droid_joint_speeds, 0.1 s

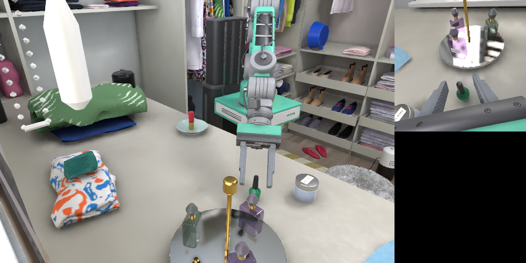R joints 44 3 41 84 0 1 0, 533 -463 60, 55 -55 -63, -70 -71 0, 54. Torso joints 534. Camera 911 -883 475, -74 49 -45, 56 83 -1

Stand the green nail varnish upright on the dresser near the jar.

[-0.01, 0.04, -0.01, -0.03, 0.00, 0.03, 0.00, 0.88, 0.000]
